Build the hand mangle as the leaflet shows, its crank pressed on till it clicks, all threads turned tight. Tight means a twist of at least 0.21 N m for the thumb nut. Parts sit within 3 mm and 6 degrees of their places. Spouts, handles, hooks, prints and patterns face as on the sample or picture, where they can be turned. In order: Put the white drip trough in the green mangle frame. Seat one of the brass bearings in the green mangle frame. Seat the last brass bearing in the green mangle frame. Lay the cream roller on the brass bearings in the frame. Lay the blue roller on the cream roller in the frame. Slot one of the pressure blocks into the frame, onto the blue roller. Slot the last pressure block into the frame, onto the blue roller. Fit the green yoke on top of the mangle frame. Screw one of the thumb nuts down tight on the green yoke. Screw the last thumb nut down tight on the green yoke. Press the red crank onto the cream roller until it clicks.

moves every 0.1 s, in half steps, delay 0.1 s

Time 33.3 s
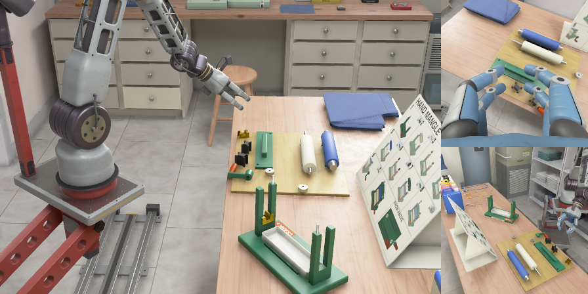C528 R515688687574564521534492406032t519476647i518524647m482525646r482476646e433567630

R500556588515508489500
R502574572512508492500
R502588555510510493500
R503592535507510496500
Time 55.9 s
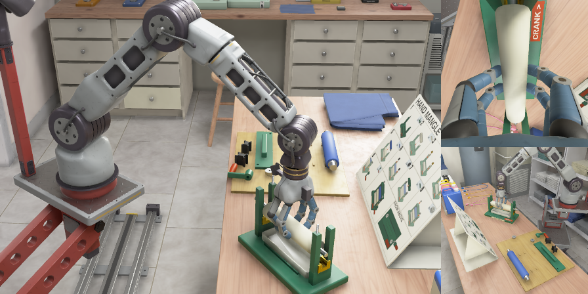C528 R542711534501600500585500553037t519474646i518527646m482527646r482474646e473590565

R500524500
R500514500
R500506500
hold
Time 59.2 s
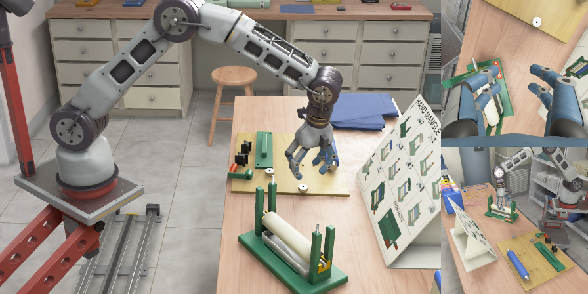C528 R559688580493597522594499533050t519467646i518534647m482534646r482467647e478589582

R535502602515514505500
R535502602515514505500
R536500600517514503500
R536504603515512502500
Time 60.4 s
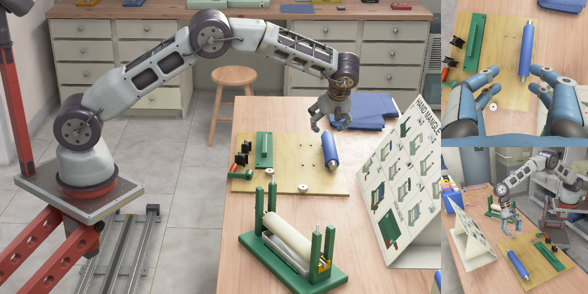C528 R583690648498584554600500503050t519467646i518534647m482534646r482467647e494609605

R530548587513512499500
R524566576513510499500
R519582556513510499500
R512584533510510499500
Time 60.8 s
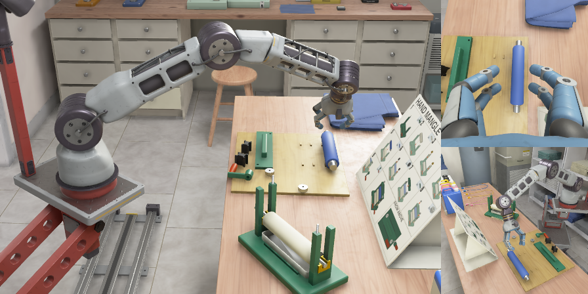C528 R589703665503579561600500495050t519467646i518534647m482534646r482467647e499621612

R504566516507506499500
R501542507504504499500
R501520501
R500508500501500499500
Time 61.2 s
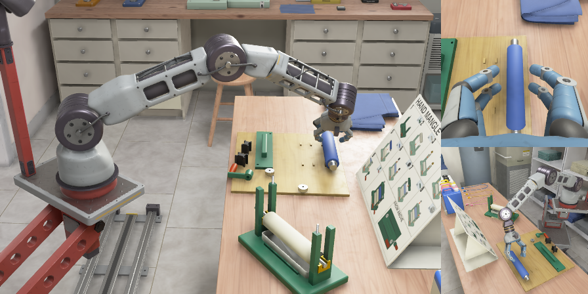C528 R590714667506577564600500492050t519467646i518534647m482534646r482467647e501626613

hold
hold
hold
R500510503
R501522507
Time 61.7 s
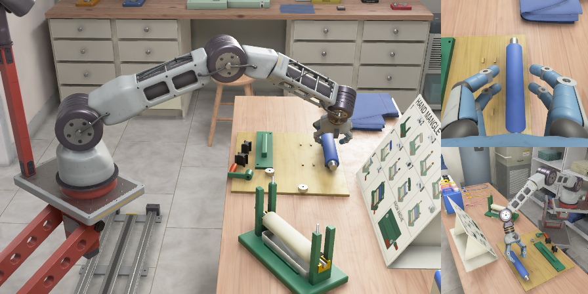C528 R590715667506577564600499492050t519467646i518534647m482534646r482467647e501626613

R501534513
R502538514
R500532511
R500522506
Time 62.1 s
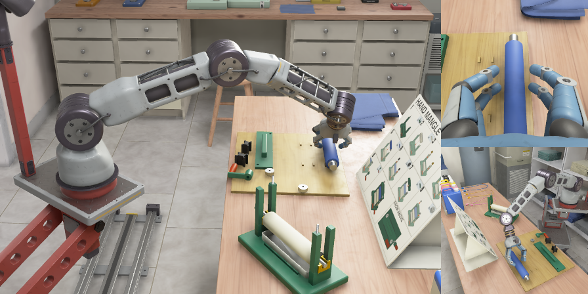C528 R590722670506577564600499492050t519467646i518534647m482534646r482467647e503631615

R500508503
R501504501
hold
hold
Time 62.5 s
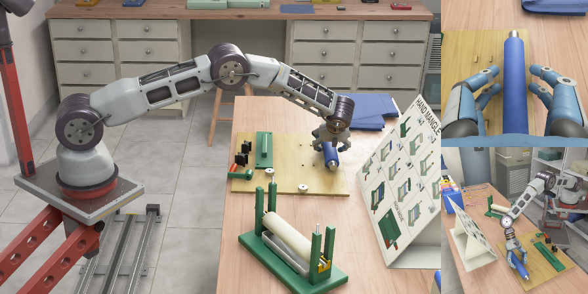C528 R590723670506577564600499492050t519467646i518534647m482534646r482467647e503632615

hold
Rm500491500r500509500
Rm500489501r500512501
Rm500481495r500519495
Rm500481494r500519494
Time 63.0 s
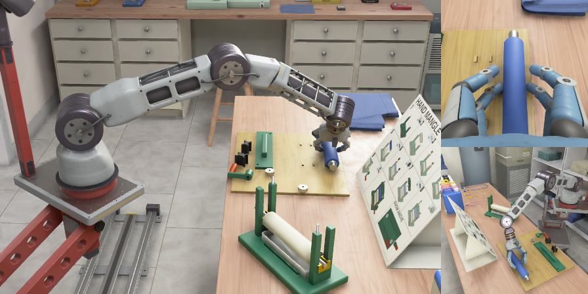C528 R590723670506577564600499492050t519467646i518534647m482527646r482472647e503632615

Rm500481494r500519494
R500500500m500482495r500518495
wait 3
R500486500
R500470500
R499440499501506499500
R499414496503512497500
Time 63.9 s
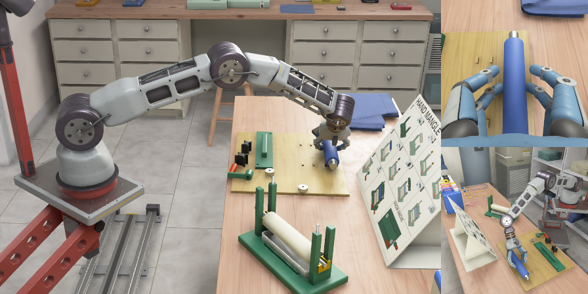C528 R590717670507576564600499490050t519467646i518534647m482527646r482472647e502628615

R496396490504520496500
R493394487506524495500
R491392481509528495500
R488398476507530496500
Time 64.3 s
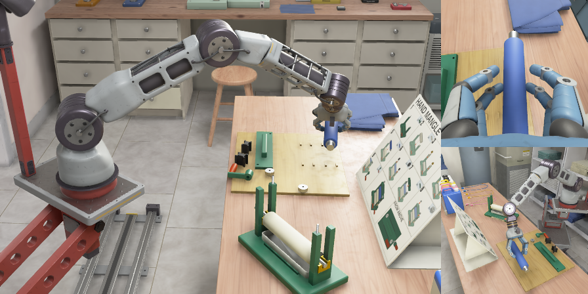C528 R590698668519573565597496476050t519467646i518534647m482527646r482472647e492607612

R484404463507532496500
R482410454507534496500
R478424444506536497500
R477440437506536500500
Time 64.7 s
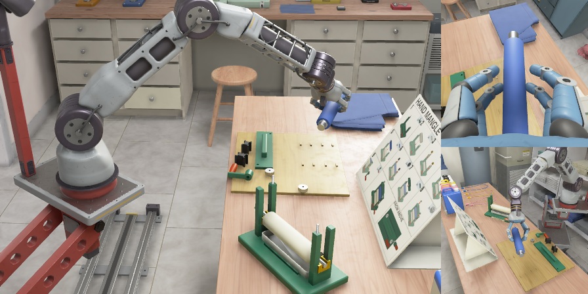C528 R587678660538569562588495452050t519467646i518534647m482527646r482472647e478588607

R476458430504536502500
R473474427503536503500
R473486427504536504500
R474494426503536506500
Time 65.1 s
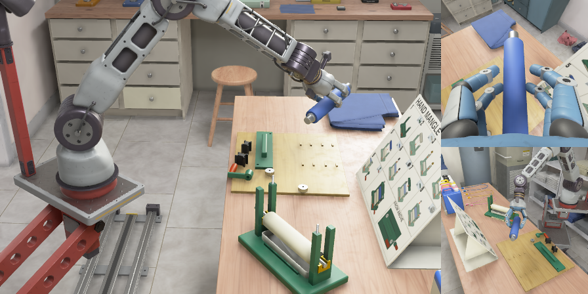C528 R581670644553567552571498430050t519467646i518534647m482527646r482472647e466578602

R474498426503534506500
R474498426501536504500
R474500426501536504500
R473498427501536504500
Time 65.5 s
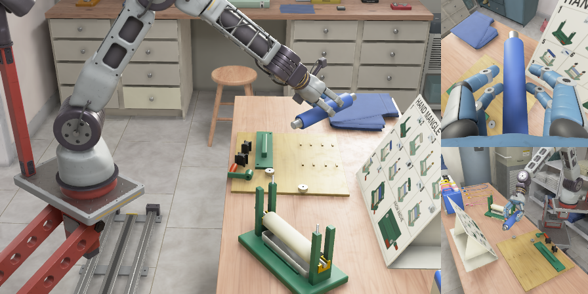C528 R575670625564568536547503412050t519467646i518534647m482527646r482472647e457572599

R474500426501536504500
R474500428500536503500
R476500427500536503500
R474498426500536503500
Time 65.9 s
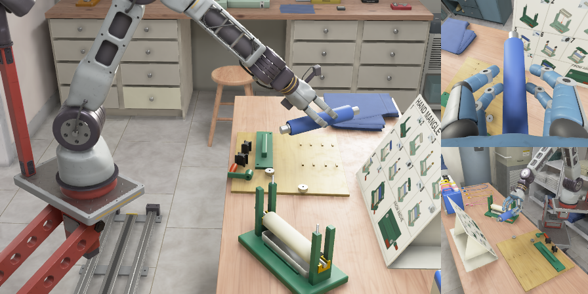C528 R569670609570569518521504402050t519467646i518534647m482527647r482472647e450568596

R474500426500538503500
R474502426500538503500
R474500426500536503500
R474502426500536503500
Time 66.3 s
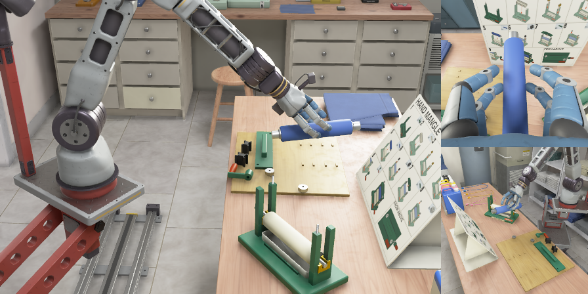C528 R565670594571570501497505400050t519467646i518534647m482527647r482472647e445566595

R474500426500538503500
R474502423498538504500
R474502423498536504500
R476502424500536503500
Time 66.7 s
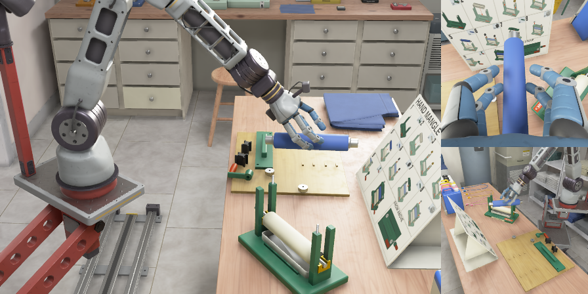C528 R559670577567572482469505405050t519467646i518534647m482527647r482472647e443565593

R474498423500536503500
R474500423500538503500
R474500420499538501500
R477502420500536503500
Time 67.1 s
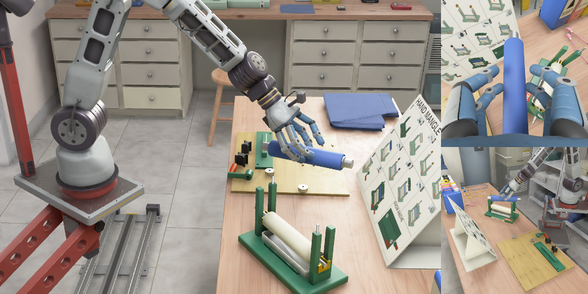C528 R552670557557573462442504419050t519467646i518534647m482527647r482472647e443565591

R476504419500536503500
R476510419500536503500
R477518423501536504500
R480524431501532507500
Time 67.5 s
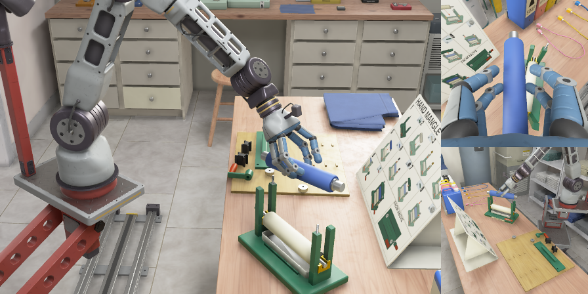C528 R547672541545574451424503435050t519467646i518534647m482527647r482472647e446567587

R486528456501522507500
R495524480500512506500
R499516496
hold
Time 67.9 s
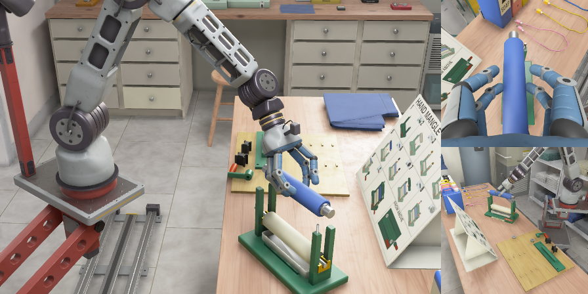C528 R544678533535576445416500446050t519467646i518534647m482527647r482472647e451569584

hold
hold
hold
R496508498500502500500
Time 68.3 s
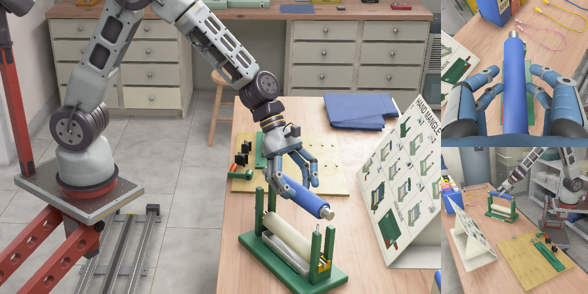C528 R544679533535576445416500446050t519467646i518534647m482527647r482472647e452569584

R494520497497504500500
R496532496
R497540497
R497546500
